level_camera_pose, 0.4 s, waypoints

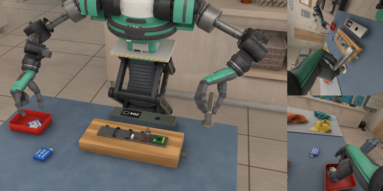R -393 650 949, 29 91 -28, -63 -3 -77, 36, tips 15 11 125, 15 82 125, 6 43 74, -10 40 66, -22 39 60. L 207 557 820, -13 87 -48, 97 0 -25, 15, tips 15 -32 124, 21 -61 125, 4 -62 126, -12 -52 120, -28 -57 109. Base. Camera 752, 0 53 85, 100 -1 0
R402662487529591472437497423036t500500500i500500500m500500500r500500500l500500500 L552639455487587452597500475015t500500500i500500500m500500500r500500500l500500500 B500500500

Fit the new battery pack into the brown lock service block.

R405662480523597490477496403036t501500500 L552639455487587452597500475000t501478492i499515495m500510496l500499500
